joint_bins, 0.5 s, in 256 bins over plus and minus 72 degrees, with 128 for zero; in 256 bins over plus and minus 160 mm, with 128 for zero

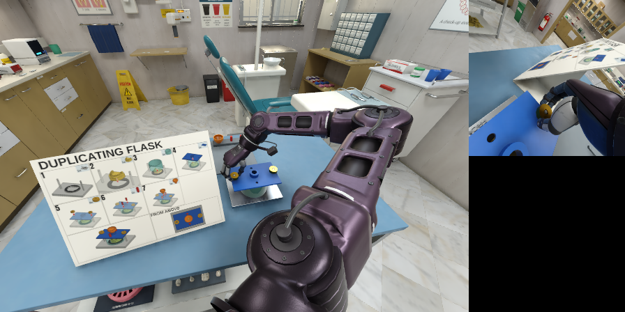R joints 64 108 -80 109 128 -56 -69, 304 -401 97, -1 0 -100, 57 82 0, 21, tips 10 22 104, 21 55 105, 5 58 105, -8 33 50, -18 33 45. Torso joints 621. Base. Head -57 41. Camera 94 -74 530, 41 -63 -66, -84 -54 0

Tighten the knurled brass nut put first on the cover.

123 134 129 137 120 145 153 20 129 128 129 128 128 128 128 128 128 127 129 126 128 128 128 128 128 128 128 128 128
